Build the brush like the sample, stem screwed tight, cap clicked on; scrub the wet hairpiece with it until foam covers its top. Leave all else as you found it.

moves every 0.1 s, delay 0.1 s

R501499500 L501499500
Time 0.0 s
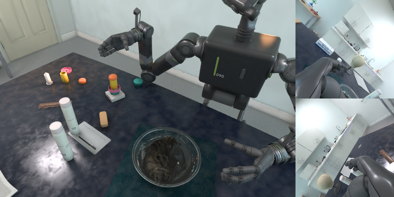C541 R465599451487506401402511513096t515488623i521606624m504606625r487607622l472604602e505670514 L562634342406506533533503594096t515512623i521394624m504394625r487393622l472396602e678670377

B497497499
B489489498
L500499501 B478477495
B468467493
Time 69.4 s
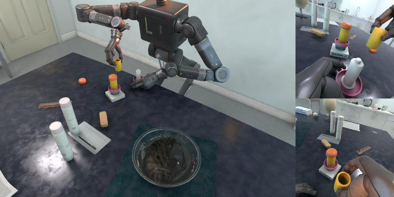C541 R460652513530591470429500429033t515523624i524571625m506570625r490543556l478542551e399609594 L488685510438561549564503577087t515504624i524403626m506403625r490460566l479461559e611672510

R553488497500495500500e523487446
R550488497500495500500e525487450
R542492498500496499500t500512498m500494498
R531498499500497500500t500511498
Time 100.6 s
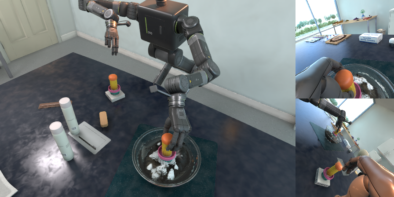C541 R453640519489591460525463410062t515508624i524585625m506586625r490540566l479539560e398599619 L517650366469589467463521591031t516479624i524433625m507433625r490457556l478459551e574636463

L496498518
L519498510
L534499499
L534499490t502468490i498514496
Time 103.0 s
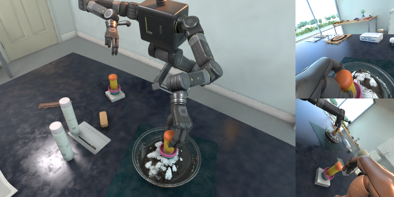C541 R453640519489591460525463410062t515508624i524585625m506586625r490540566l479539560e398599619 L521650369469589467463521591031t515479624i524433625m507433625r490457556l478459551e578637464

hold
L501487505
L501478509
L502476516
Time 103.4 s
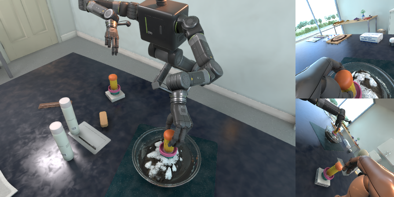C541 R453640519489591460525463410062t515508624i524585625m506586625r490540566l479539560e398599619 L521648370469589467463521591031t515479624i524433625m507432625r490457556l478459551e578637464

L502486522
L503497524e517501504
L503507522
L502516515
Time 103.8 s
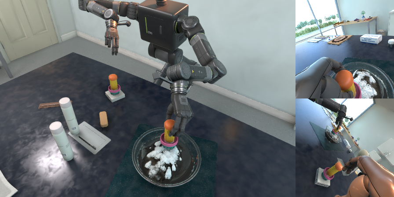C541 R453640520489591460525463410062t515508624i524585625m506586625r490540566l479539560e398599619 L522644378469589466463521591031t515479624i524433625m507432625r490457556l478459551e583636464

L502519507
L511513498
L519504494
L515499501t505468489i498515495m499514495
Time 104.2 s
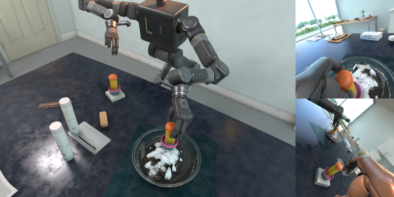C541 R453640519489591460525463410062t515508624i524585625m506586625r490540566l479539560e398599619 L525651379469589467463521591031t515479624i524433625m507432625r490457556l478459551e588639467

L501498512
L483499516
L472498512
L471499503
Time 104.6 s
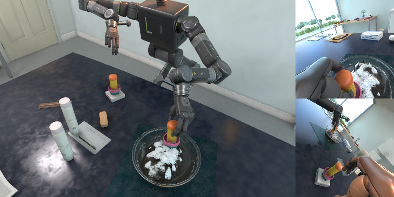C541 R453639519489591460525463410062t515508624i524585625m506586625r490540566l479539560e398599619 L524651382469589467463521591031t516478624i524433625m506433625r490457556l478459551e590639467

L481497494
L500498487
L517498485
L528498491e519493502
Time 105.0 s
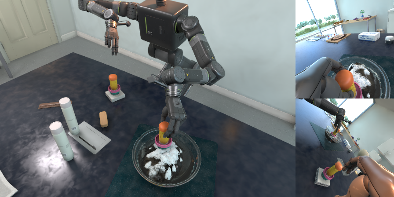C541 R453640519489591460525463410062t515508624i524585625m506586625r490540566l479539560e398599619 L518651379469589467463521591031t516478624i524433625m506433625r490457556l478459551e582640466

L530498499t502469490
L517498509
L501499516
L483498517
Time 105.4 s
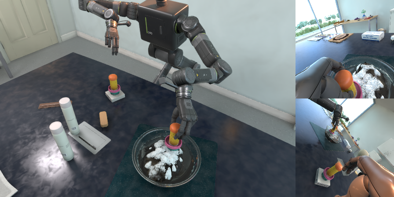C541 R453640519489591460525463410062t515508624i524585625m506586625r490540566l479539560e398599619 L527651379469589467463521591031t516478624i524433625m506432625r490457556l478459551e590638467

L473498512
L471498503
L481498493
L500498487
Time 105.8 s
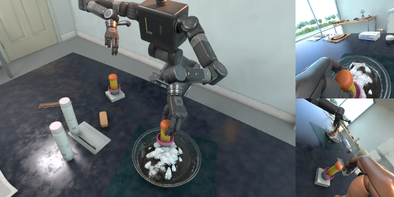C541 R453640519489591460525463410062t515508624i524585625m506586625r490540566l479539560e398599619 L518651382469589467463521591031t515478624i524433625m506432625r490457556l478459551e585640466

L517498485
L529498491
L529498499
L517498510
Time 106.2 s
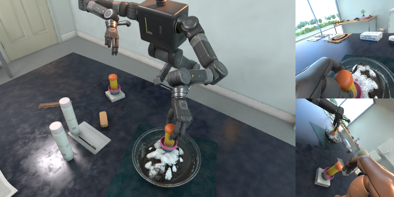C541 R453640519489591460525463410062t515508624i524585625m506586625r490540566l479539560e398599619 L524651378469589467463521591031t515478624i524433625m506432625r490457556l478459551e586639466

L502498515
L486499513e496500499
L479496506
L483487502
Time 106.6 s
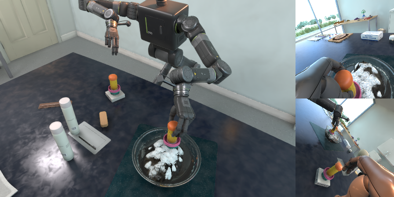C541 R453640519489591460525463410062t515508624i524585625m506586625r490540566l479539560e398599619 L524651382469589467463521591031t515478624i524433625m506432625r490457556l478459551e590639467

L493477501
L500470501
L501470502
L501475501
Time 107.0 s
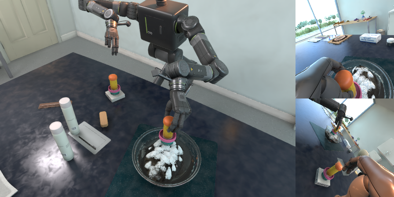C541 R453640519489591460525463410062t515508624i524585625m506586625r490540566l479539560e398599619 L521643382469589467463521591031t515478624i524433625m506432625r490457556l478459551e586637465

L500482501
L500490501
hold
hold
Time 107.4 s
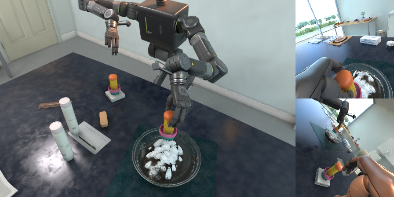C541 R453640519489591460525463410062t515508624i524585625m506586625r490540566l479539560e398599619 L521637381469589467463521591031t515478624i524433625m506432625r490457556l478459551e584634464

L503497508
L506496517
L512495530
L516495539501500499500e531496509
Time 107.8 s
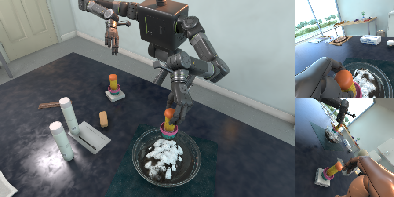C541 R453640519489591460525463410062t515508624i524585625m506586625r490540566l479539560e398599619 L523636385469589466463521591031t515478624i524433625m506432625r490457556l478459551e586635465

L520496547
L521499551
L523506552
L523515550502500499500
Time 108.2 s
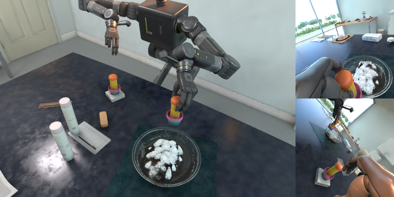C541 R453640519489591460525463410062t515508624i524585625m506586625r490540566l479539560e398599619 L530636403470589467463521591031t515478624i524433625m506432625r490457556l478459551e600633469

L523525544
L521533539
L519539530502501500500
L515542523502501499500
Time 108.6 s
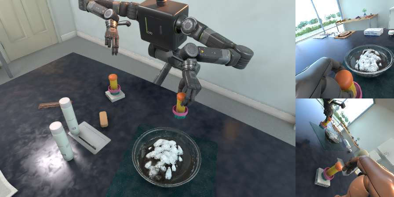C541 R453640519489591460525463410062t515508624i524585625m506586625r490540566l479539560e398599619 L539647420470590468463520591031t515478624i524433625m506432625r490457556l478459551e617624479

L513539516
L509534512
L506526507
L503521505501500500500
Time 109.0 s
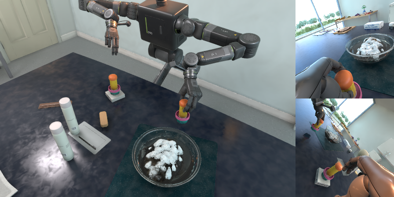C541 R453640520489591460525463410062t515508624i524585625m506586625r490540566l479539560e398599619 L544662426471591470464519591031t515478624i524433625m506432625r490457556l478459551e624611484

L502516502
L501513501
L500507501
hold
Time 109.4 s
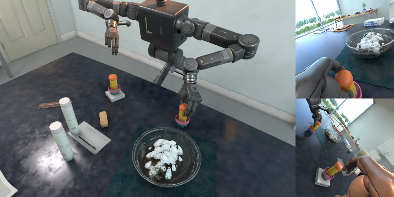C541 R453640519489591460525463410062t515508624i524585625m506586625r490540566l479539560e398599619 L545669426471591470464519592031t515478624i524433625m506432625r490457556l478459551e624613484

hold
hold
hold
L500500501500499500500t501484497i499508498m500507498
Lt499500500i500501500m500501500
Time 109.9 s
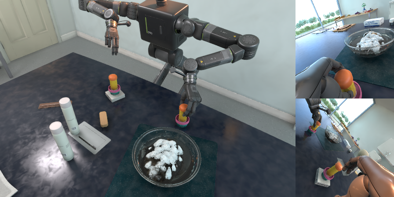C541 R453640520489591460525463410062t515508624i524585625m506586625r490540566l479539560e398599619 L545669426471591470464519591031t515478624i524433625m506432625r490457556l478459551e624613484

L499499501500499500500t500501500i500499500m500499500
L499500501500499500500t500501500i500498500m500498500
L499500501500498500500t500501500i500498500m500498500
L500498500t500502500i500498500m500498500
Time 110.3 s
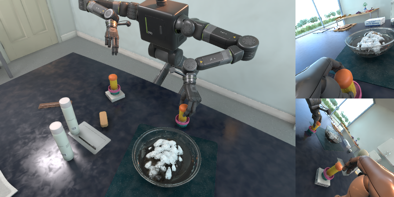C541 R453640520489591460525463410062t515508624i524585625m506586625r490540566l479539560e398599619 L544669426471591470463518591036t515481624i525430625m506430625r490457556l478459551e624615484

L500492500t500506500i499491500m500491500r500501504l500500502
L500484501t500510500i499485500m500487500r500501503l500501503
L500472501t500514500i499483500m500484500r500502507l501502506
L500463502499501499500t500510500m500489500r500501504
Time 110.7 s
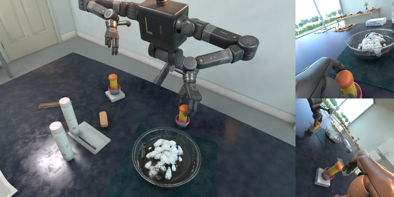C541 R453640519489591460525463410062t515508624i524585625m506586625r490540566l479539560e398599619 L544666426472591470462518591055t515488625i524418626m506419625r490458559l478459553e624614484

L500458504498500497500l500500503
L499459508497500494500t500501500r500500502l500500502
L499464509496499492500
L500470509496499492500r500500502
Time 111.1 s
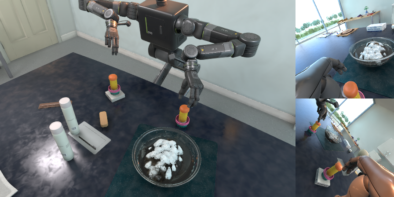C541 R453640520489591460525463410062t515508624i524585625m506586625r490540566l479539560e398599619 L545650428476591467463523590070t515496625i523411626m506411625r490459563l478460558e624611484

L500478507496499493500r500500502l500500501e492520493
L500485506497499495500e492514494
L499492504e495508496
hold
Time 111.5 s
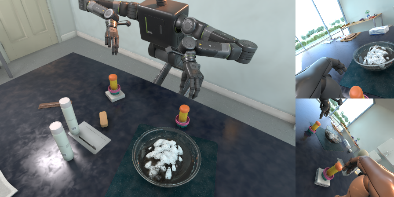C541 R453639520489591460525463410062t515508624i524585625m506586625r490540566l479539560e398599619 L545642430484591462464530588070t515496625i523410626m506411625r490459565l478461559e621618481

hold
L500499501r500501501
hold
hold
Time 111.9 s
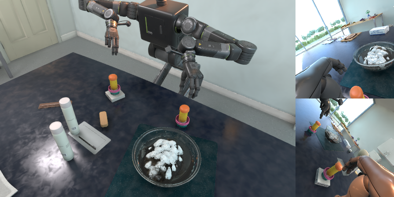C541 R453640520489591460525463410062t515508624i524585625m506586625r490540566l479539560e398599619 L545642430485591462464530588070t515496625i523410626m506411625r490460566l478461559e621619481

hold
hold
hold
hold
